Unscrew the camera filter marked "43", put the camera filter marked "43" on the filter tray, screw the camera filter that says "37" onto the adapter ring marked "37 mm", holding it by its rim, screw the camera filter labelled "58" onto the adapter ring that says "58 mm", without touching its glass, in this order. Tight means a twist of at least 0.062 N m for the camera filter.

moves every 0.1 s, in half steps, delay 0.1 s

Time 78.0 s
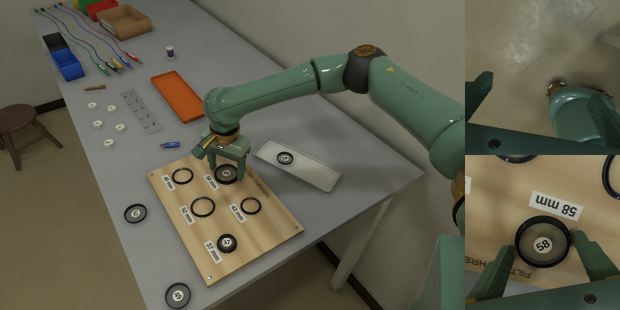C545 R493660389500600500412500547070e563587392 L438651212500600499538500592110e482598155

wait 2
R500492500
R500470500
R500444500
R500418500
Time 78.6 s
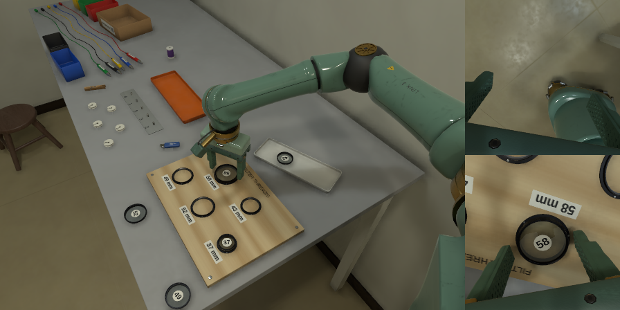C545 R492655389500600500412500547070e563584392 L438651212500600499538500592110e482598155

R500402500
R500402500
R502420499
R502458499
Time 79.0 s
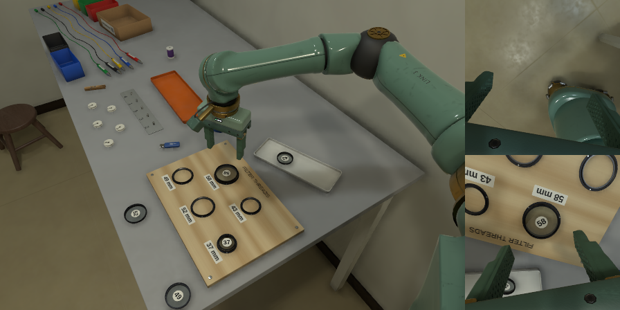C545 R492635389499600500412499547070e565576393 L438651212500600499538500592110e482598155

R500488500
hold
hold
hold
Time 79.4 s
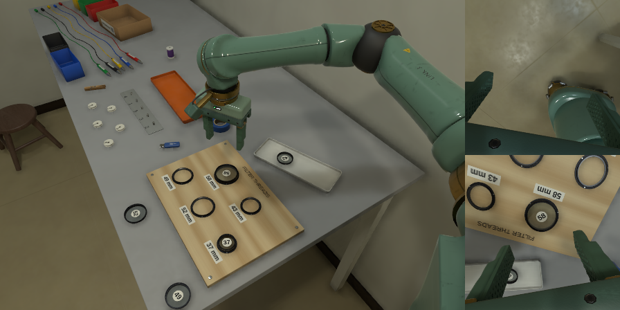C545 R492632389500600500412500547070e565575392 L438651212500600499538500592110e482598155

hold
hold
hold
hold
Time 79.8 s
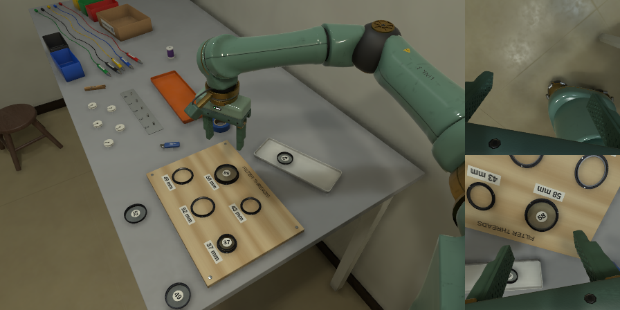C545 R492632389500600500412500547070e565575392 L438651212500600499538500592110e482598155

hold
hold
hold
hold
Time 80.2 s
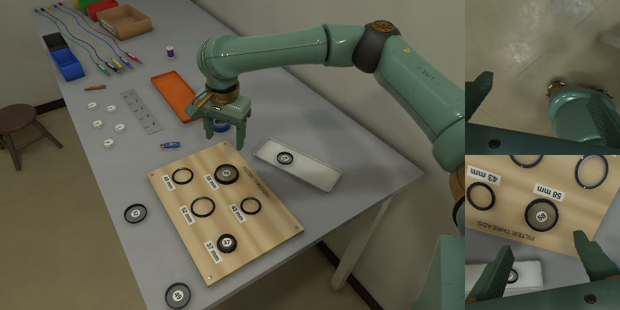C545 R492632389500600500412500547070e565575392 L438651212500600499538500592110e482598155

done
